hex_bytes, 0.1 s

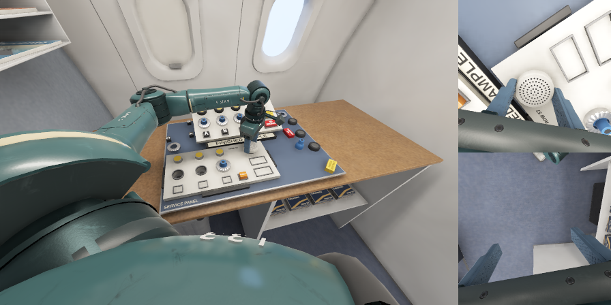R 482 271 -164, 1 100 1, -37 0 93, 110. L 86 407 449, 0 100 -1, -53 0 -85, 56. Base. Head 36 45. Camera 472, 0 71 71, 100 0 0

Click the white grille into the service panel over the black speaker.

800800800800800800000800800822800800800942800800800800800
